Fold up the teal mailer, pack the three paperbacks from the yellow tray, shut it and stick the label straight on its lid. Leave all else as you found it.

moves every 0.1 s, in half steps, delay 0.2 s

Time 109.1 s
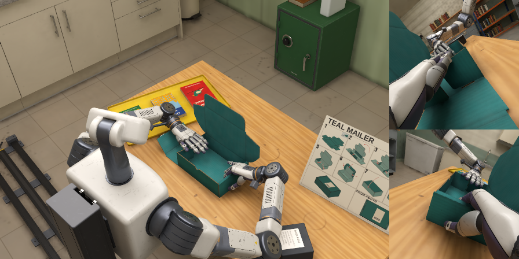C543 R513873564451587504437462568008t520535626i521561625m505557621r487556618l459617592e535843470 L474879612527584453444554563029t551395575i527355595m504346602r483355597l460377585e395824603

Rl501502498 Lt504504504
Lt503503504
Lt502503504
Lt503504504
Lt504504504
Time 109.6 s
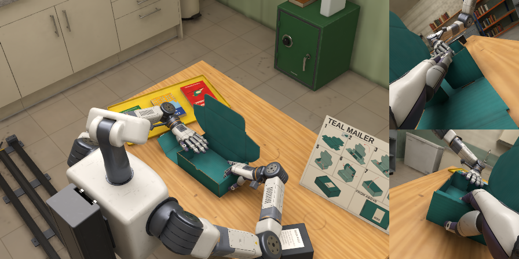C543 R513873564451587504437462568008t520535626i521561625m505557620r487556618l459619590e535843470 L474879612527584453444554563029t552395575i527355595m504346602r483355597l460377585e395824603

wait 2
R501542496
R501546496 Lt504504504l501502502
R501552496
R501556496 Lt505505503
R501556496 Ll500501501
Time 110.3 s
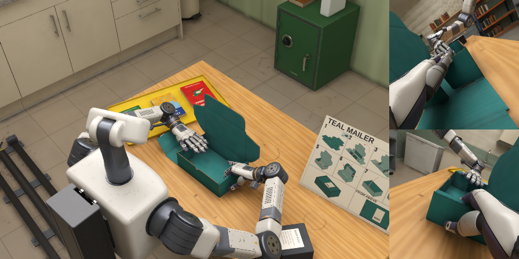C543 R513874564452587505437462568009t521535626i521561625m505557620r487556618l459619590e535843470 L474879612527584453444554563030t552395575i527355595m504346602r483355597l461378586e395824603

Rl499501498 Lt505504503
Rm500496498 Lt507505504
R500554494i500498500r501498500 Lt508505504
Rm500495498l498501499 Lt506504504
R500546494489502513500t498503500i500499500m500498499r500499500l499501499 Lt505504504l499501501
R502530492493502517500t500501500i500499500m500501500r499500500l500500501 Lt503503503
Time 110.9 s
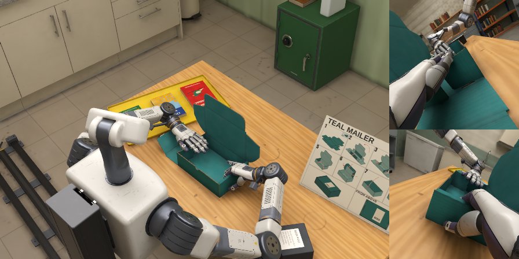C543 R513874564453588506437462567010t522535626i522563626m505556620r488555618l459620589e535843470 L474879612527584452443554562030t552396574i527355595m504346602r483355597l461378586e395824603

R502516492495502517500t500498499i500501499m500502500r499503500l501499501 Lt502502503l499500501
R502504494t500496499i500503499m500504500r500504500 Lt501502503
R502492494t499487499i500509500m500511502r499512501l504494507 Ll499500500
R503482497t496488499i499510500m500515503r500514502l507490510 Lt499501503l500502502
R499476504494502498500t495493499i499506500m500517504r500515502l510487512 Lt498501503l500504504
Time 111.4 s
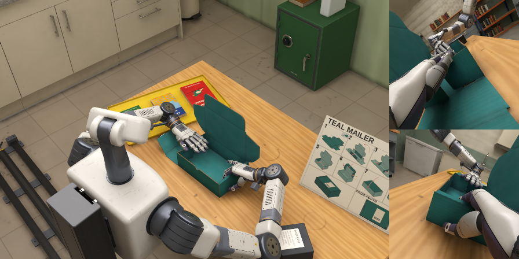C543 R513873563449586506439459567017t521531626i522566625m505560621r487559618l460620588e535844469 L474879612528584453444554563030t552395574i527355595m504346602r483355597l460376584e395824603

R492476512491506482500t496499499i500499500r501507502l510488509 Lt499501503l500504504
R489482515490506478500t498502499m500501501l506494504 Lt500502502l499499499
Rt499501500i500497500m500493500 Lt501503502l499498497
Rt499501500r500499500 Ll499498496
Rr500499500l500499501 Lt501502503l499500498
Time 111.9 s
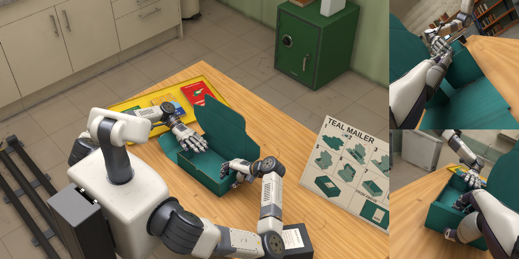C543 R512867564457590502438468571036t516523624i521572625m505577625r487574621l472605602e537841469 L474878612528584454445554564029t551395575i527355595m504346602r483355597l460378587e394823603

Rr500498500l500497502 Lt502502503l499500498
Rm499498500r500497500 Ll499500498
Ri500498500m499499500r500498500l500499500 Lt498501503l499500498
Rt500503500i500495500r500495500l501491504 Lt498500503l499500498
R501504504498500499500m500501500r500501500l501490505 Lt497500503l499500497
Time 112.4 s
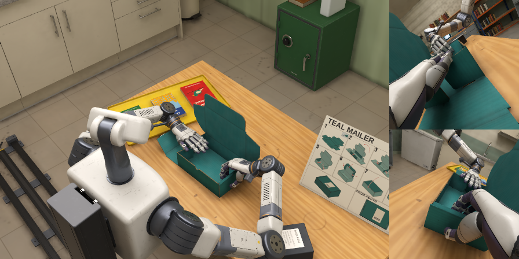C543 R512867564457590502438469572033t515523624i521570625m504572625r487572622l472602604e537841469 L474879612528584454444554563030t551395574i527355595m504346602r483355597l460377585e394823603

R503508503t500503500i500501500r500501500l500488504 Lt498501502l499499496
R506512500497500497500t500503500i500502500l500488501 Lt498502503l499500498
R508514496t500502499i500497499m500498499r500499500l500478501 Lt502504504l499497495
R508514496t500506498i500493499m500496499l500480500 Lt501503505l500500499
R505510497t501510497i500490498m500495499 Ll500501501
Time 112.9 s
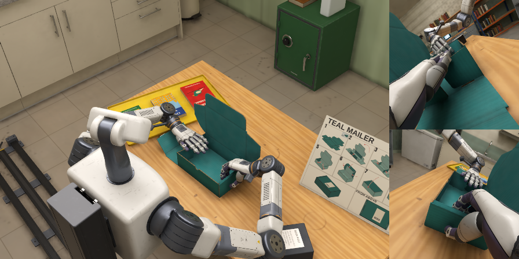C543 R512869564458591501437470572030t515527624i521570626m504572625r488572622l473583609e537841469 L474879612527584453444554563028t549393572i527355595m504346602r483355597l459376581e395824603

R504506499t501510497r500498500 Lt499503506l501502503
Ri499493498m500497499l500497500 Ll501501503
Rt500504499i499494499 Ll501502503
Ri500494499m500498500r500498500l500498500 Lt499503506l500502503
Rt500503500 Ll500502503
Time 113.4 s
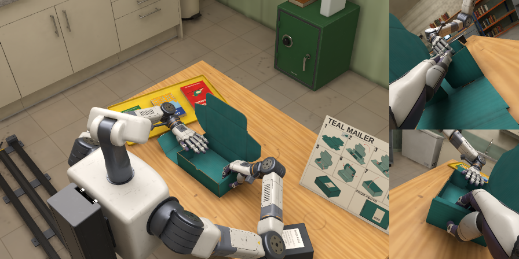C543 R513870563458591501437471572013t516537621i521564624m504567624r488569622l472565609e538841468 L474879612527584452444554563029t550394573i527355595m504346602r483355597l460375581e395824603

Ri500495499m500498501l500499500 Ll500501503
Rt499497502i500497500m500497500r500497500l500504500 Lt500504505
Rt499502501i500494498m500494497r499494498l500506500 Lt501504505l501502503
Rt498503502m500494498r499494498
Rt499503501m500494497r500494498l500506500 Lt500503505l500502503
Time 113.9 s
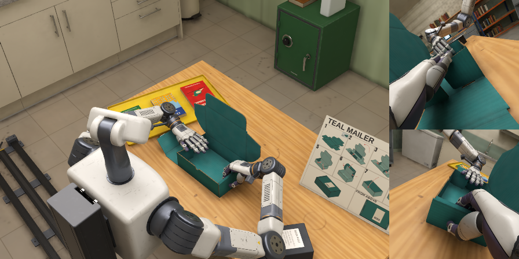C543 R513870563459591501437471572011t516536623i521562625m504562624r487565621l472567609e538841468 L474879612527584453444554563030t550395575i527355595m504346602r483355597l460376584e395824603

Rt499504500m501494497r500494498l500506500 Lt499502505l500502502
Rt499508498r501494498l500506500 Lt498502505
Rt499509498r501494498l501506500 Lt500503504
Rr501494497l501506499 Ll499501501
Rl501506499 Lt502504505l499502502
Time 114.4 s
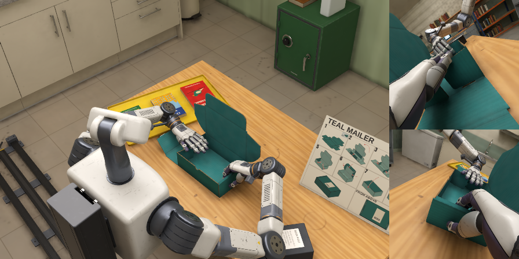C543 R513870563459591501437471572006t515538624i521560624m505559622r487558619l472576610e538841468 L474879612527584453444554563029t551395575i527355595m504346602r483355597l461378586e395824603

Ri500495499l500506499
Rl499506499
Rl499506499
Lt500503504l500501502
Lt501503504
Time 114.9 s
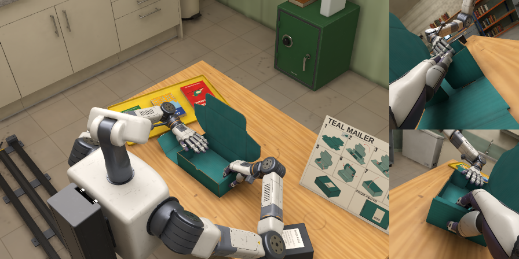C543 R513870563459591501437471572006t515538625i522559624m505559622r487558618l472585608e538841468 L474879612527584453444554563030t552395575i527355595m504346602r483355597l460379586e395824603

R501506503499500504500l499505499 Lt500503504l500501501
R501512503498498512500 Lt500502504l500500501
R503518503502496520500l499505499 Lt499502504
R504524501512498523500l499505498 Ll499500500
R503530499517500520500t499506498l499505498 Lt501503504l500501501
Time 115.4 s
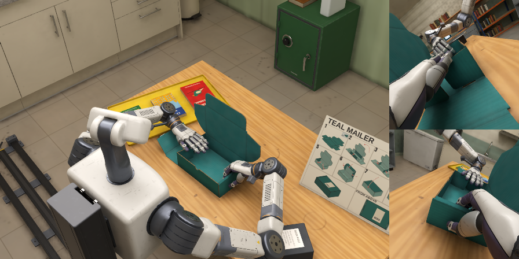C543 R513870563452588500438466571006t515538625i522559624m505559622r487557618l471592607e536841470 L474879612528584453444554563030t551395575i527355595m504346602r483355597l460376585e395824603

R500536500513500512500l499505498 Ll500501502
R499540502 Lt503504504l500501501
R499542502l499505498e495508496
R497546501l498505498 Lt503503503l501504505
R497550501t498504499 Ll500500499
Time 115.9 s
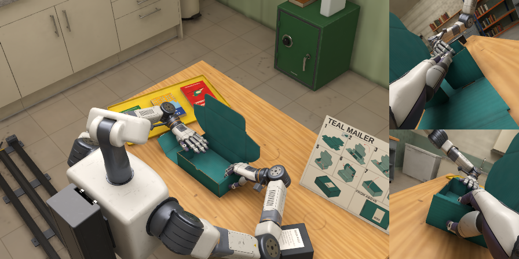C543 R513871563445583508441454566007t517538624i522562625m505559622r487557618l469599604e534844469 L474878612528584453444554563030t550395575i527355595m504346602r483355597l460377585e395824603

R498552499495502503500l497504498 Lt503502502
Ri499495499r500496499l497504498 Lt502502502
Rl497504497
Lt502502502l499500498
R498548499 Lt502501501l499500498
Rt496502499i499498500m499497500r501497500l499501499 Ll499500498
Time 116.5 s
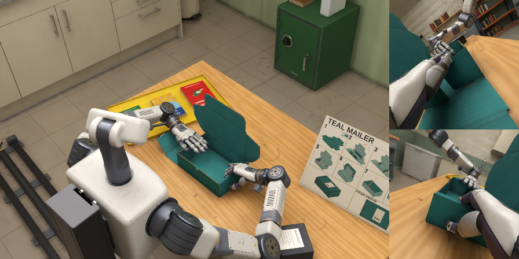C543 R513872563445583509440454565009t518537624i522563625m505558621r487557618l466608600e534844469 L474878612528584453444554563030t549395575i527355595m504346602r483355597l460378586e395824603

Rt496502500m500495497r500498500l498501499 Ll500500497
Rl496501499
Rl496501499 Ll500502499
Rt497503499m500496498l496501499 Ll499498496
Rl496500499 Lt502503504l500499499
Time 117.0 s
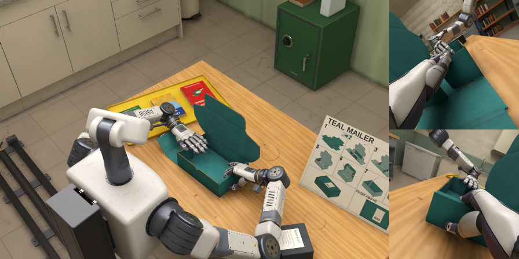C543 R513873563446584510440454565012t518535625i521566625m504557620r487557618l463610597e534844469 L473879612527584453444554563028t549393573i527355595m504346602r483355597l460378584e395824603

Rt496503499i500498500r500499500l497501499 Ll500499500
Rl498501499 Lt502503505
Lt502503505l500501502
Ll500501502
Lt501503505l500501502
Lt501504505l500501502
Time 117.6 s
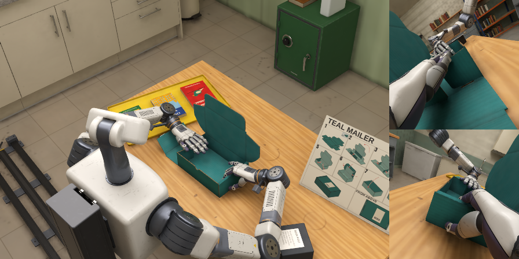C543 R513873563446584510440454565013t517534625i522567626m504557620r487558619l459613595e534844469 L473879611527584452444554563028t550393573i527355595m504346602r483355597l460376583e395824603

Ll500501502
Lt502504505l500501502
Lt502503505l500500501
R501544498 Ll500502502
R501550498 Lt502503504
R501554496 Lt500504504l500502503
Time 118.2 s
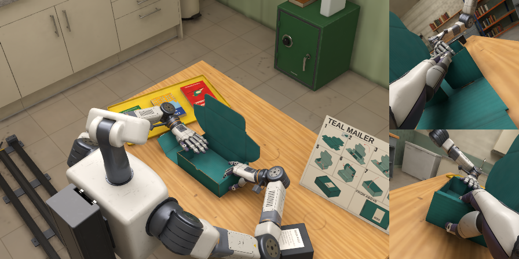C543 R513873563446584510440454565013t517534625i522567626m504557620r487558619l459613595e534844469 L474879611527584452444554563029t550394575i527355595m504346602r483355597l460376584e395824603

R501560496 Lt504505505l500502502
R501562496l502502498 Lt505505504l500501502
Rt496503499l503502498 Lt507504504l500501501
Rl503502498
Ri500497500r500498500l501502498 Lt505504503l500501501
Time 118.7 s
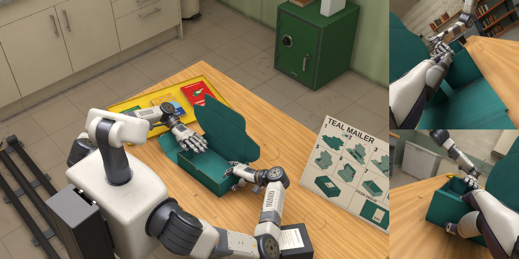C543 R513873564447584511440453564014t518534625i522569626m504557620r486559619l460614594e534845469 L473878611527584453444554563030t549395575i527355595m504346602r483355597l460377586e395824603

Rt496502500l498501498 Lt504504503
Rm500496498l496500499 Ll500500499
R501550496487502507500t498501500i500498500m500498499r500498499l498500500 Lt504503502
R501532496484502503500t501501499i500499499m500501500r500499500l502499501 Lt504502502l500500499
R501518496484502503500t501499499i500501499m500503500r500502500l502502499 Lt503502502l500499498
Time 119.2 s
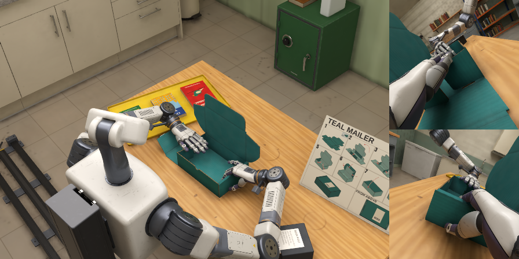C543 R513874564447584511439453564016t517532626i522570626m504556620r486560620l459617591e534845469 L474878612528584453444554563030t550395576i527355595m504346602r483355597l460378587e395824603

R501506496t501496500i500504500m500504501r500504500l502502499 Lt503501501
R501494498t500490500i499507500m500508502r500506500l504498504 Ll499499498
R500482500t498492500i499505500m500512504r500509501l509483514 Ll498499497
R498476506492502498500t498495499i499499499m500513503r501509502l511472518 Lt503503502l498499497
R494474513489504482500i500495500m500510503r501504502l508475514 Lt503503502l497499496
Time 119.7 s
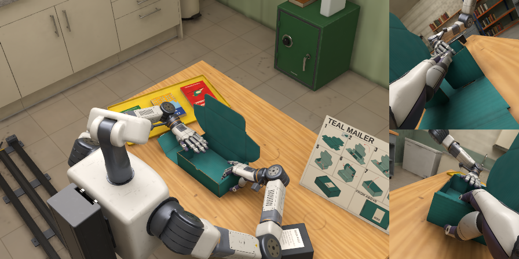C543 R513872563448585506440458568028t517526625i522575626m504565622r486565620l464618592e535844468 L474879612528584454445554564029t552395574i527355595m504346602r483355597l462378586e394824603

R491482514488506477500i500495500l502489506 Ll497498495
R494492511494504486500t499500500m500498501r501498500l500494502 Lt502502503l497498495
Rm500494500l499494501 Ll498498495
Rm500494499r501498499l500492501 Lt501502503l498498495
Rl501489500 Lt500502503l498498495
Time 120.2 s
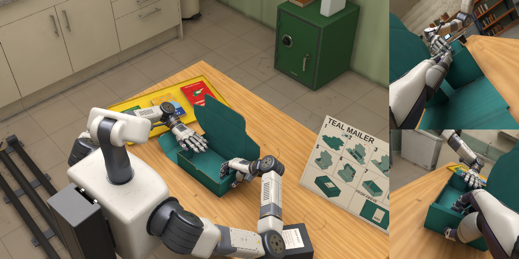C543 R512867564458591502438469572034t515524624i521571626m504573626r487572622l472587610e538841469 L474879612528584454444554563029t551394574i527355595m504346602r483355597l459375582e394824603

Rr500498500l500493499 Ll498498495
Ri500498500r500499500l500495499 Ll499498495
R504508501498500499500t500504500i500495500m500499500r499500500l499502498 Lt500502503l499498495
R504512499496500499500t500501500i500499500r500499500l500491499 Ll499498495
R507516498t501510497i500495498m500497499r500498500l500491499 Lt500502504l499499496
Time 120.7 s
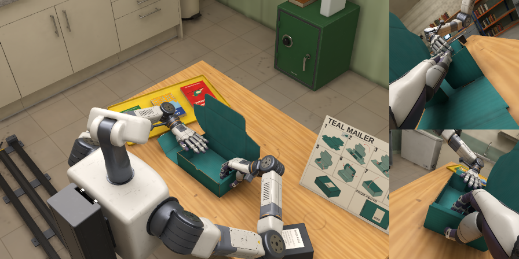C543 R512867564457590502438469572032t515524625i521570626m504571625r488572622l473576610e538841469 L474879612528584453444554563029t549394574i527355595m504346602r483355597l459373579e394824603

R508516496t502520493i499489496m500494498r500497499 Lt500502504l499499497
R508512496498500499500t503527490i499485495m500492497r500496499 Lt499502504l499500497
Rt502522492i499487496r500496499l500498500 Ll499500497
Rt501513495i500491498m500497499 Ll499500498
Rt501511496i500491498m500497500l500498500 Ll499500498
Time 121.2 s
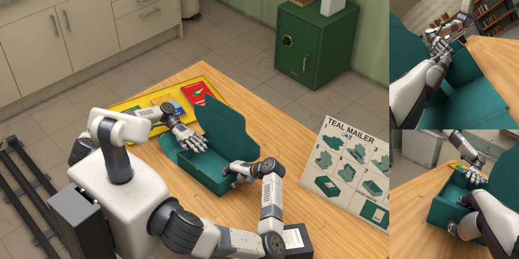C543 R513870563458591501437471572008t517540620i521561623m504564623r487568621l473567609e538841468 L474879612528584453444554563029t549394574i527355595m504346602r483355597l459372577e394824603

Rt500508498i500492499m500498501 Ll500500498
Rt498501503i500491498m500492501r500493501l500509500 Lt499502505l500500498
Rt499508502i500486494m501487493r500486494l502509501 Ll500500498
R501504504t498507502m501486493r501486494l501514499 Ll499500498
Rt498511499m501486492r501487493l501514498 Lt501504505l499500498
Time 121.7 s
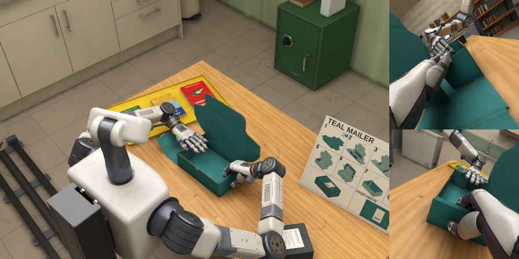C543 R513869563458591501437471572006t516538623i521560624m504559624r487563621l472570609e538841468 L474879612528584453444554563028t549394574i527355595m504346602r483355597l459372578e394824603

Rt499517496m500487492r502487493l499514498 Ll499500498
Ri499491496m500487492r501487493l497513497 Lt502504505l499500498
Rt500519495l496513496 Ll499500498
Rl496512495 Ll499500498
Rt501520494l497512495 Ll499500498
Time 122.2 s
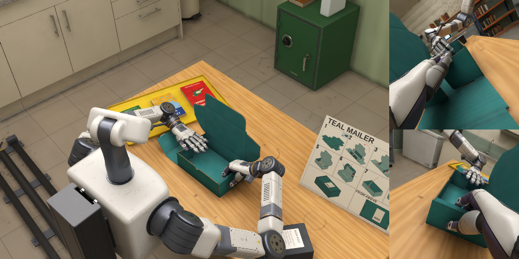C543 R512869563458591500437471572005t515535627i522556623m501555622r487554617l471591607e538841469 L474879612528584453444554563029t550394574i527355595m504346602r483355597l459372578e394824603

Rt501521494l497512494 Ll499500498
Rl497511493 Ll499500498
Ll499500498
Ll499500497
Rl498506495 Ll499500497
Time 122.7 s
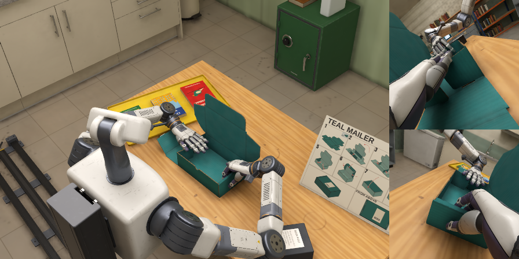C543 R512869563458591500436471571005t514535627i522556622m501554621r485554617l466610598e538840469 L474879612528584453444554563029t550395574i527355595m504346602r483355597l459372579e395824603

R508510501500502506500t500513497i499495498m502493496r502493496l499504497 Ll499500497
R508516501500500515500l499504497 Ll499500497
R509524499504498520500l499503497 Ll499500497
R509530499510500520500 Ll499500497
R509536499510502514500 Ll499500497
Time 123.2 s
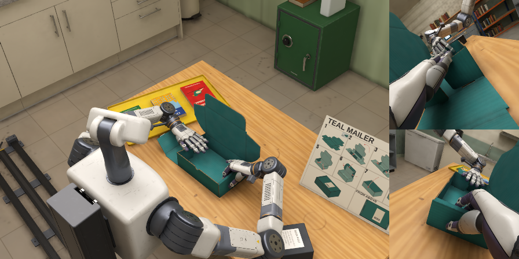C543 R512870563451587500437465570006t514534627i521557623m501555622r485554617l464617592e536841470 L474879612528584453444554563029t550395574i527355595m504346602r483355597l459372579e395824603

R507542498t500508498i500496498m501495497r501496498l499503497 Ll499500497
R504544499 Ll499499497
R504546501497502501500 Lt502503504l499499497
R504540499 Ll499499497
R503542499l499501498 Ll499499497
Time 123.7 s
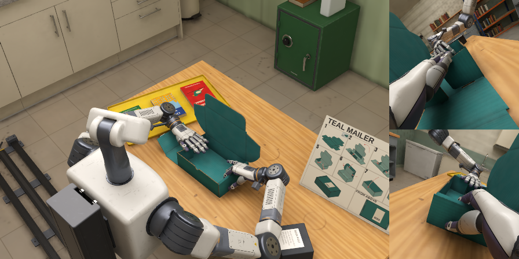C543 R513872563447584505439457567008t517534627i522559623m501555621r485554617l462621588e534844470 L474879612527584453444554563029t550395575i527355595m504346602r483355597l459372579e395824603

R503544499t498505499i500497499m501496498r501497499 Ll499499497
Ll499499497
Rl499502497 Lt503504504l499500497
Ll500500497
Rl500501499
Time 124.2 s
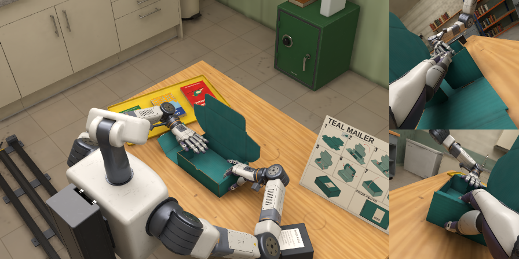C543 R513873563448585506439457567009t518533627i522559623m501555621r485555617l461622586e534844470 L474879612527584453444554563029t550394575i527355595m504346602r483355597l458372578e395824603

Rt495502499i500503500m502495497r500503500l501499502 Lt504503504l500500497
Ri499503500l501499502 Lt503503504l500501500
Ri499503500 Ll501503506
Ri499503500r501503500l500499502 Lt502504504l501504508
Ri499503500l499498502 Lt502504505l501503507
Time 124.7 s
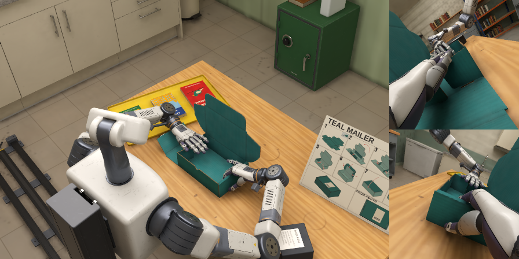C543 R513874564448585507439457566012t517532627i522563623m502555620r485558617l462623585e534844469 L473879611526584452443554562029t550394573i527355595m504346602r483355597l459373577e395824603

Rt496503499r501503499l498497503 Lt501503505l501503505
Ri499503500r501503500l497499500 Lt501503505l501502503
Rt496502499i500503500r500504500l497499501 Lt500502504l501504505
Lt501503504
Ll501503504
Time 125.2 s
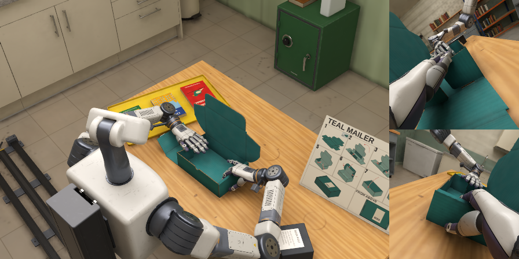C543 R513874564449585508438457566014t516532627i521567623m502555620r486563616l460623584e534844469 L474879612527584453444554563029t550394574i527355595m504346602r483355597l460376584e395824603

Ri501503499r498505502l504499502
Lt503504504
Rt497502499r497505502l504499502 Ll500502502
Ri501503500r498505501l502499501 Lt503503504l499502502
R503536497t497502499i501503500l499500500e498502499 Lt502503504l499501501
R504542495t497502499i501503500r500503500l496500499 Lt501502503
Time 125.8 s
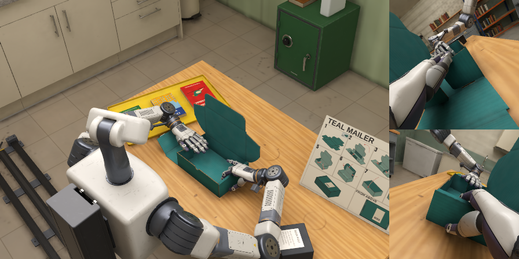C543 R513874564449585508438457566017t515531627i522571622m502555620r484569619l463624584e534845469 L474879612527584453444554563030t550395575i527355595m504346602r483355597l461378586e395824603

R504546495 Lt501502503
R504552495 Ll499500500
R502554494
R502558494i500503500r500503499l500498503
R502558494r501503499l500499502 Ll501500500
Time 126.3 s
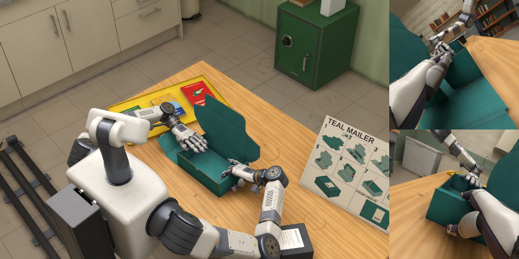C543 R513875564450586510438456565018t514531626i523574622m502555620r483573619l461626581e534844469 L474879612527584453444554563029t549394575i527355595m504346602r483355597l460378586e395824603

Rt497502499i500503500l499499502 Lt503503503
R502556494481502513500i500503500r501503499l498498503
Rr500504500l498496505
Rr498504500l498496505 Lt504503503
R502552492t497502499l498496505
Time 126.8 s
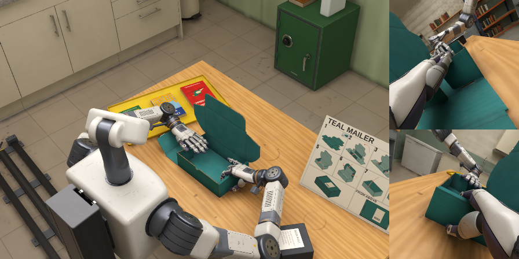C543 R513875564451586512438456564021t514530626i523578622m502554620r484577618l460628579e534845469 L473879611527584453444554563029t549394575i527355595m504346602r483355597l460377585e395824603

R502540492
R502528492 Lt503503502
R502516494i500501500r500499500l503498504 L497524501499500504500l500502502
R502506494t498502499l504497504 L496522499496500507500
R502500494l505498504 L495520496495500509500t502502503
